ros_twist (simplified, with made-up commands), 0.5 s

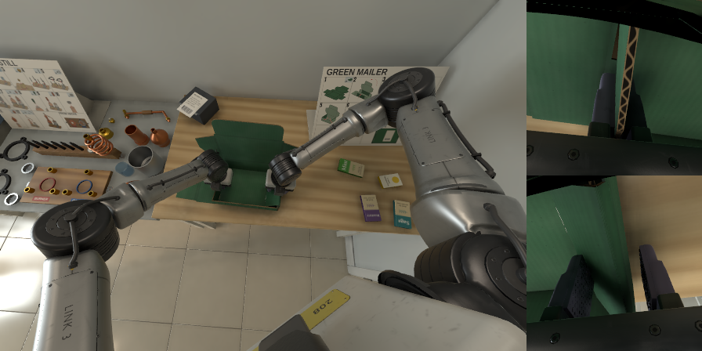R 366 -187 837, 3 4 -100, -62 -79 -5, 47. L 499 -18 805, 2 3 -100, -62 -79 -3, 5. Base. Head -31 69. Camera 208 -29 1517, 31 -19 -93, -52 -85 0

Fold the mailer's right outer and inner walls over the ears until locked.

right_twist: {linear: {x: 0.000, y: 0.001, z: -0.021}, angular: {x: -0.08, y: 0.07, z: 0.00}}
right_gripper: {position: 0.007}
left_twist: {linear: {x: 0.004, y: 0.000, z: -0.001}, angular: {x: 0.01, y: 0.00, z: -0.01}}
left_gripper: {position: 0.000}
cmd_vel: {linear: {x: 0.000, y: 0.000}, angular: {z: 0.000}}
head: {pan: 0.00, tilt: 0.00}
